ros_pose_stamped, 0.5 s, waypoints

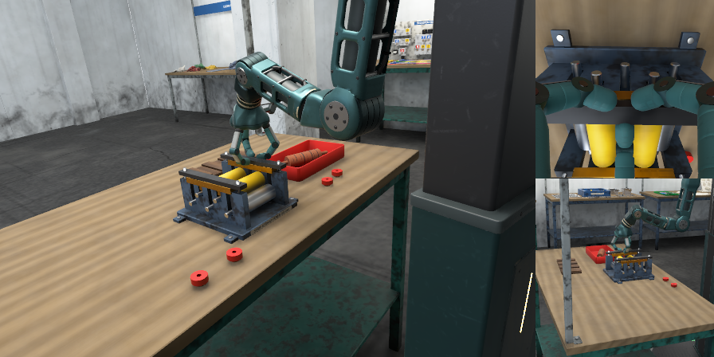R 452 14 106, 0 0 -100, -96 27 0, 23, tips 0 -17 133, 14 8 134, -23 13 137. Base. Camera -323 510 411, 77 -53 -36, -59 -80 -9
pose: {position: {x: 0.4519, y: 0.0137, z: 0.1059}, orientation: {x: 0.606, y: -0.796, z: 0.000, w: 0.000}}
gripper: {position: 0.0227}
thumb: {thumb_x: 0.0000, thumb_y: -0.0169, thumb_z: 0.1325}
index: {index_x: 0.0135, index_y: 0.0078, index_z: 0.1341}
middle: {middle_x: -0.0229, middle_y: 0.0132, middle_z: 0.1365}
base: {forward: 0.0000, left: 0.0000, turn_left: 0.000}

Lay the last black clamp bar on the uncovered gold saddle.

pose: {position: {x: 0.4517, y: 0.0143, z: 0.1133}, orientation: {x: 0.609, y: -0.793, z: 0.001, w: 0.000}}
gripper: {position: 0.0518}
thumb: {thumb_x: 0.0000, thumb_y: -0.0340, thumb_z: 0.1379}
index: {index_x: 0.0297, index_y: 0.0169, index_z: 0.1378}
middle: {middle_x: -0.0298, middle_y: 0.0165, middle_z: 0.1382}
base: {forward: 0.0003, left: 0.0000, turn_left: 0.000}
